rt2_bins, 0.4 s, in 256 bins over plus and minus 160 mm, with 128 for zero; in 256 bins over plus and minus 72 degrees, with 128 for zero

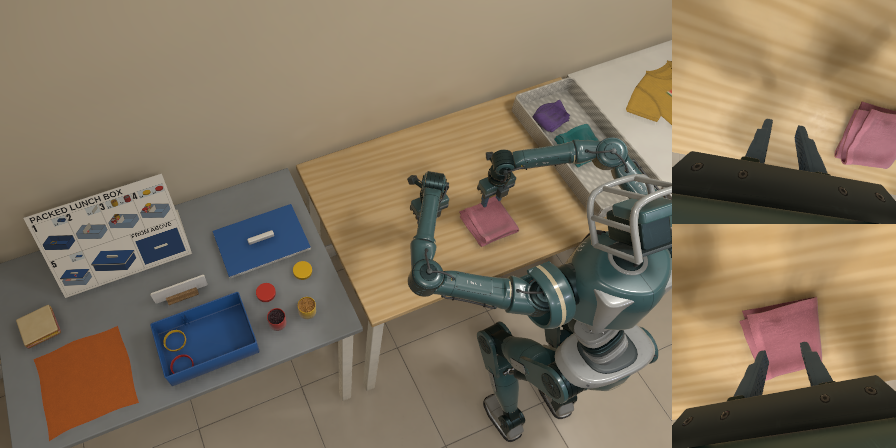R 459 101 914, 0 -4 -100, 4 -100 4, 45. L 464 341 926, 0 0 -100, 4 -100 0, 32. Base. Camera -409 993 2601, 49 -19 -85, -38 -93 -1

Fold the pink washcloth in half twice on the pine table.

0 128 173 85 128 128 128 151 127 134 130 128 128 128 180 128 128 128
